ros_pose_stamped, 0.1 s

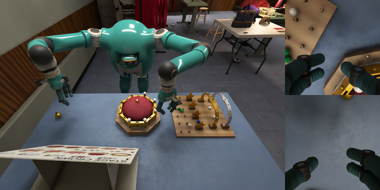R 577 -236 970, -1 -1 -100, -94 -34 1, 40, tips 0 -29 146, 12 28 147, -12 28 147. L 575 262 915, 0 11 -99, 53 -84 -9, 22, tips 0 21 145, 12 -19 146, -12 -19 146. Base. Camera 993 180 1421, -72 -7 -70, -8 100 -2
right_pose: {position: {x: 0.5766, y: -0.2360, z: 0.9699}, orientation: {x: 0.819, y: -0.574, z: 0.000, w: 0.005}}
right_gripper: {position: 0.0398}
right_thumb: {thumb_x: 0.0000, thumb_y: -0.0291, thumb_z: 0.1457}
right_index: {index_x: 0.0115, index_y: 0.0277, index_z: 0.1468}
right_middle: {middle_x: -0.0115, middle_y: 0.0278, middle_z: 0.1468}
left_pose: {position: {x: 0.5748, y: 0.2622, z: 0.9148}, orientation: {x: -0.960, y: -0.274, z: -0.015, w: 0.051}}
left_gripper: {position: 0.0224}
left_thumb: {thumb_x: 0.0000, thumb_y: 0.0206, thumb_z: 0.1454}
left_index: {index_x: 0.0115, index_y: -0.0188, index_z: 0.1462}
left_middle: {middle_x: -0.0115, middle_y: -0.0191, middle_z: 0.1464}
base: {forward: 0.0000, left: 0.0000, turn_left: 0.000}

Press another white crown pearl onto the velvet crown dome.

right_pose: {position: {x: 0.5765, y: -0.2358, z: 0.9700}, orientation: {x: 0.819, y: -0.574, z: 0.000, w: 0.005}}
right_gripper: {position: 0.0402}
right_thumb: {thumb_x: 0.0000, thumb_y: -0.0291, thumb_z: 0.1458}
right_index: {index_x: 0.0115, index_y: 0.0281, index_z: 0.1469}
right_middle: {middle_x: -0.0115, middle_y: 0.0281, middle_z: 0.1469}
left_pose: {position: {x: 0.5810, y: 0.3188, z: 0.8978}, orientation: {x: -0.955, y: -0.292, z: -0.028, w: 0.041}}
left_gripper: {position: 0.0228}
left_thumb: {thumb_x: 0.0000, thumb_y: 0.0210, thumb_z: 0.1454}
left_index: {index_x: 0.0115, index_y: -0.0190, index_z: 0.1462}
left_middle: {middle_x: -0.0115, middle_y: -0.0199, middle_z: 0.1464}
base: {forward: 0.0001, left: 0.0001, turn_left: 0.000}
